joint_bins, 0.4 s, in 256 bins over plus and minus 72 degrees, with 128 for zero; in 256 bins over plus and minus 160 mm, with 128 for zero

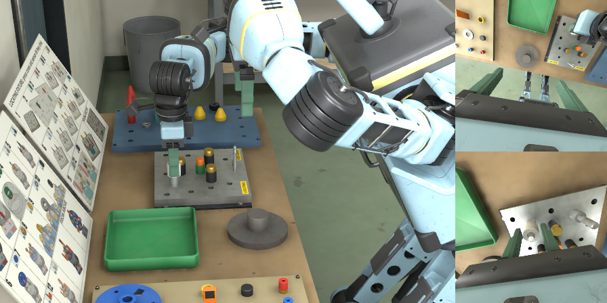R joints 118 7 -88 75 -88 93 -112, 537 9 54, 0 0 -100, 0 -100 0, 39. L joints 143 38 -78 106 -59 110 -104, 400 163 281, 0 0 -100, 0 -100 0, 110. Torso joints 417. Base. Camera 541 1476 855, -7 -88 -46, -100 9 0

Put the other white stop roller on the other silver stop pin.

130 128 129 128 129 130 128 92 128 128 128 128 128 128 128 255 128 128 128 128
